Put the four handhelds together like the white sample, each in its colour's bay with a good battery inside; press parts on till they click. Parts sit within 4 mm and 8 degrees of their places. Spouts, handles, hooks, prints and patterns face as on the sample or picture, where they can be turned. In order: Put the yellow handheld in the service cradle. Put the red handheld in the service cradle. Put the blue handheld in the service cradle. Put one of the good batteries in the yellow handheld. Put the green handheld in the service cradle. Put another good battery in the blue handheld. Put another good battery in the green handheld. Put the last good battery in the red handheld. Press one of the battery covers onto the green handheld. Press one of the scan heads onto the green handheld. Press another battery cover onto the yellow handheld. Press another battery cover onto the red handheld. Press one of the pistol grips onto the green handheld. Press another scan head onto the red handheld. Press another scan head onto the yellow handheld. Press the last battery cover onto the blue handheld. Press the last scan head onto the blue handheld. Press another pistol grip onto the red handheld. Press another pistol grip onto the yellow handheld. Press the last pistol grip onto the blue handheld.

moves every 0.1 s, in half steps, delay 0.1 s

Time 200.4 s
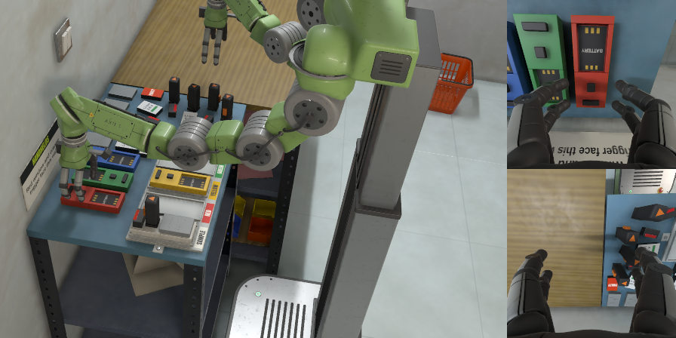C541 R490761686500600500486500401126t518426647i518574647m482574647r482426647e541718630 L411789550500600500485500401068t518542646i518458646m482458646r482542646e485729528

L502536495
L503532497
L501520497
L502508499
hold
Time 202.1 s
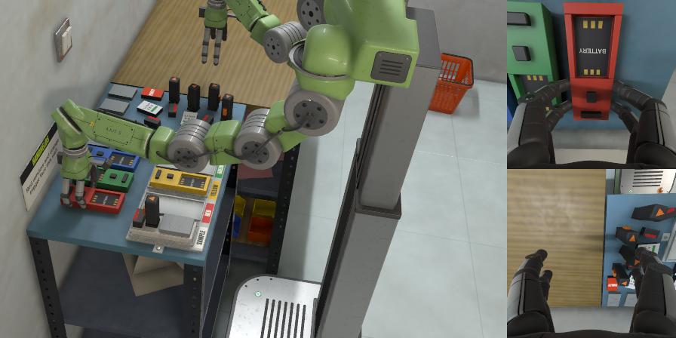C541 R490761686500600500486500401126t518426647i518574647m482574647r482426647e541718630 L411796550500600500485500401054t518535646i518465646m482465646r482535646e485730528

L512468497
L527450498
L557438497
L584434494
L605438492
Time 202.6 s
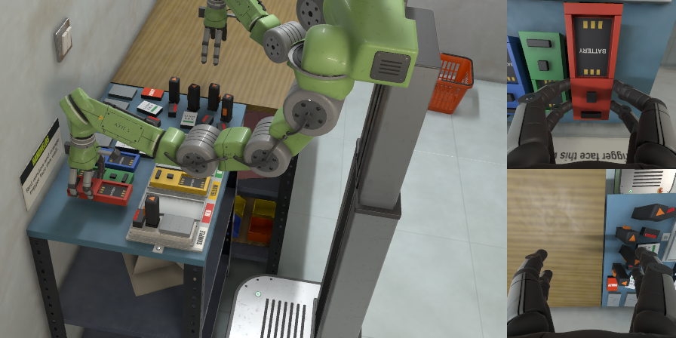C541 R490761686500600500486500401126t518426647i518574647m482574647r482426647e541718630 L421784550499600500485500401054t518535646i518465646m482465646r482535646e495734527

L614444493
L618452493
L618458493
L611474492
L601496494
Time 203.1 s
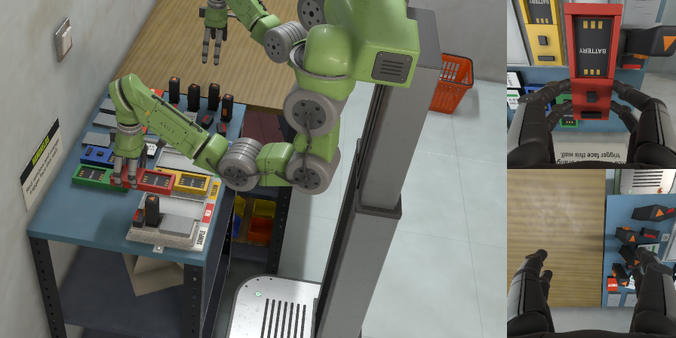C541 R490761686500600500486500401126t518426647i518574647m482574647r482426647e540718630 L450773548498600500485500401054t518535646i518465646m482465646r482535646e519736521

L578530495
L555556497
L533568497
L516560498
L507542497
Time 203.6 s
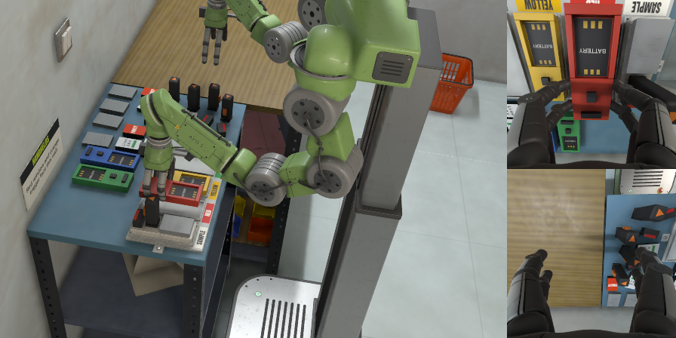C541 R490761686500600500486500401126t518426647i518574647m482574647r482426647e540718631 L463786548500600500485500401054t518535646i518465646m482465646r482535646e531744517

L504520499
hold
hold
L502498499
hold
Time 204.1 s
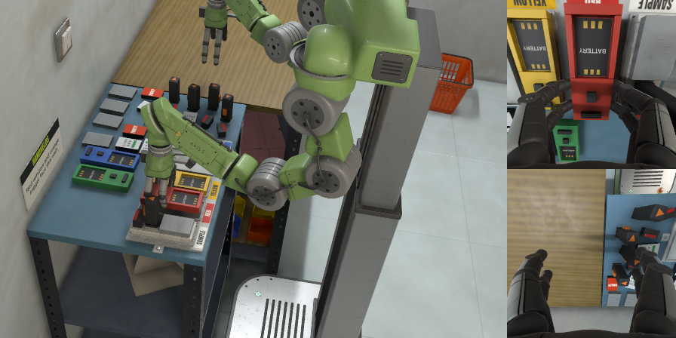C541 R490761686500600500486500401126t518426647i518574647m482574647r482426647e540718630 L463789548500600500485500401054t518535646i518465646m482465646r482535646e532745517

L502500499
L504506499
L504512499
L503514497
L501512497
L502510499
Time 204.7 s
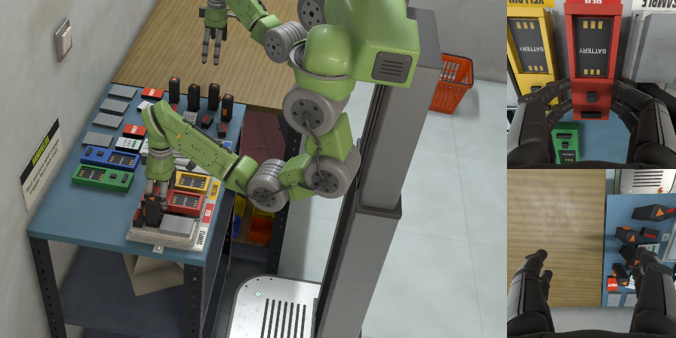C541 R490761686500600500486500401126t518426647i518574647m482574647r482426647e540718630 L463792548500600500485500401054t518535646i518465646m482465646r482535646e532747517

L502510499
L501510497
L503508497
L504504499
hold
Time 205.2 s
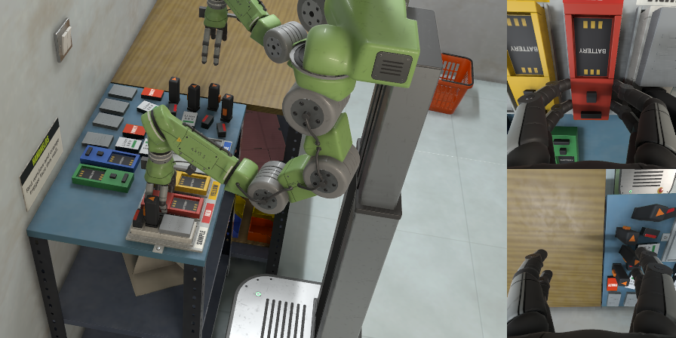C541 R490761686500600500486500401126t518426647i518574647m482574647r482426647e540718630 L463794548500600500485500401054t518535646i518465646m482465646r482535646e533748517

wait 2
Lt500489498i500516497m500516497r500483497
L501498497t500501500i500501500m500501500r500499500
Li500499500m500499500r500501500
Lt500501500i500499500m500499500r500501500
Lt500501500i500499500m500499500r500501500
Lt500502500i500498500m500498500r500502500
L502494499t500505500i500495500m500495500r500505500
L500488500t500504500r500504500
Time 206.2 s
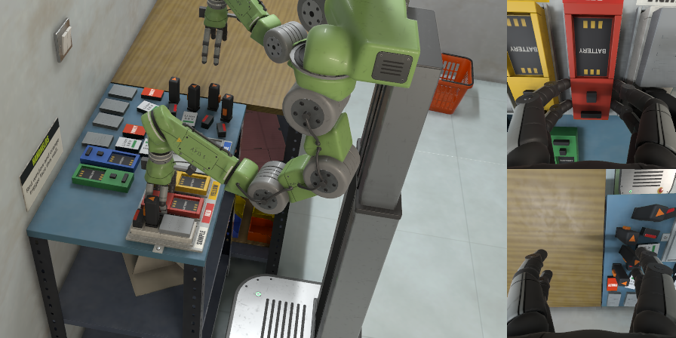C541 R490761686500600500486500401126t518426647i518574647m482574647r482426647e540718630 L463794548500600500485500401061t518539646i518462646m482462646r482539646e532748517

L494474507i500497500
L485464517
L465462536
L443468557500502500500
L427478577
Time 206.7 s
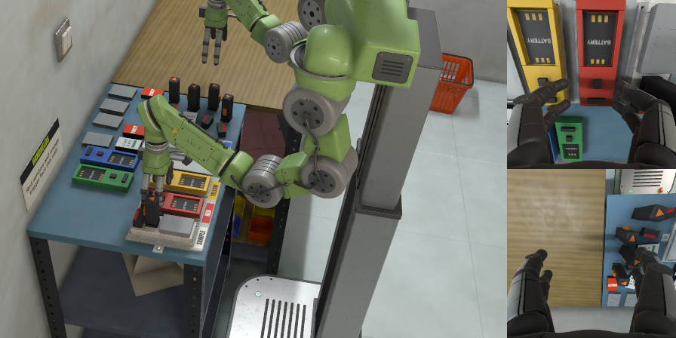C541 R491761686500600500486500401126t518426647i518574647m482574647r482426647e540718630 L458787553500600500485500401068t518542646i518458646m482458646r482542646e523742522

L420486584500502500500
L417490587
L415492588501502502500
L419496587
L424500580503502503500
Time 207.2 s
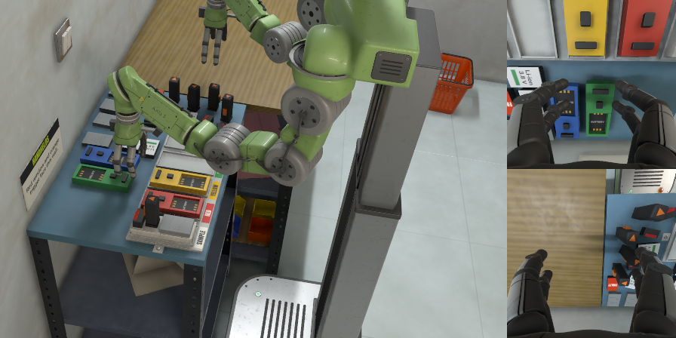C541 R490761686500600500486500401126t518426647i518574647m482574647r482426647e541718630 L436784576501600499484499401068t518542646i518458646m482458646r482542646e499731539

L439508563
L457516543501502504500
L479516522
L492512507
hold
